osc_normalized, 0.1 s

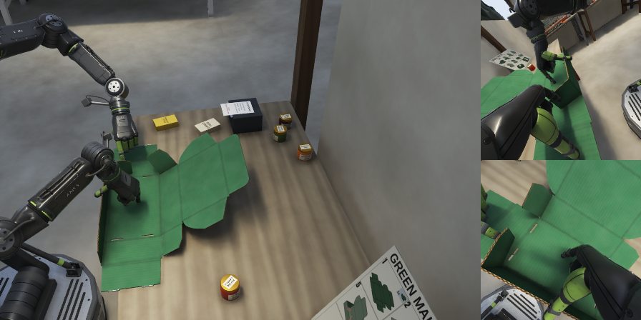R 446 55 38, -43 10 -90, 89 18 -41, 77, tips 13 -19 119, 21 104 125, 5 40 64, -9 37 59, -21 38 54. L 414 244 45, -1 -19 -98, -36 92 -17, 68, tips 15 16 122, 17 -93 127, 6 -40 64, -9 -38 58, -21 -37 55. Base. Camera 824 -827 989, -1 75 -67, 100 2 1

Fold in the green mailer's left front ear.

[0.000, 0.000, 0.000, 0.000, 0.000, 0.000, -0.58, 0.000, 0.000, 0.000, 0.004, 0.015, -0.005, 0.000, 0.000, 0.000, 0.000, 0.000, 0.000, 0.000, 0.000, 0.000, -0.002, -0.085, -0.001, -0.021, 0.064, -0.015, -0.43, 0.000, 0.000, 0.000, 0.000, 0.000, 0.000, 0.000, 0.000, 0.000, 0.000, 0.000, 0.000, 0.000, 0.000, 0.000, 0.000, 0.000, 0.000]
